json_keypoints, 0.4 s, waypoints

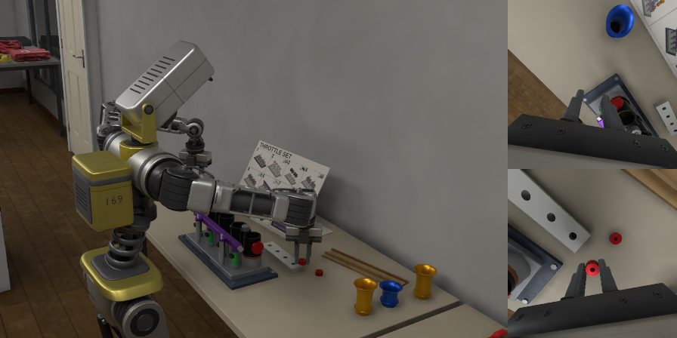R 512 -141 66, 1 0 -100, 79 -61 0, 23. L 401 362 184, 0 0 -100, 60 -80 0, 32. Base. Camera -533 -1413 931, 53 79 -33, 83 -55 2
{"right": {"points": [511.6, -141.4, 185.9, 495.3, -128.1, 65.8, 529.5, -154.7, 66.0]}, "left": {"points": [400.3, 361.7, 304.4, 416.4, 340.8, 184.5, 385.0, 382.6, 184.4]}, "base": [0.0, 0.0, 0.000]}

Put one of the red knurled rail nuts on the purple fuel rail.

{"right": {"points": [485.2, -119.8, 231.3, 475.0, -117.9, 111.3, 496.1, -121.4, 111.3]}, "base": [0.1, 0.1, 0.000]}
